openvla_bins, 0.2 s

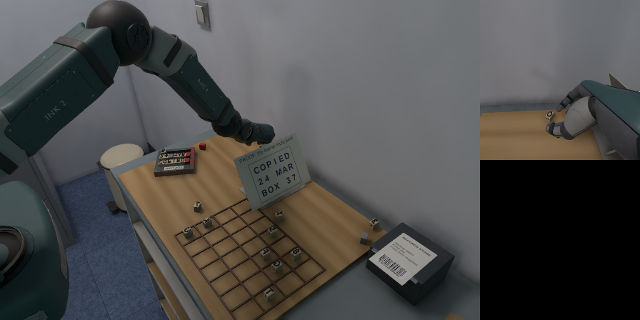R 51 -55 1067, -12 32 94, 98 -11 16, 16, tips 16 25 125, 15 69 126, 6 43 74. Base. Camera 655, -6 -81 -58

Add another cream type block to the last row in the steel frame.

130 129 129 128 128 129 44 128 128 128 128 128 128 128 128 128 128 128 128
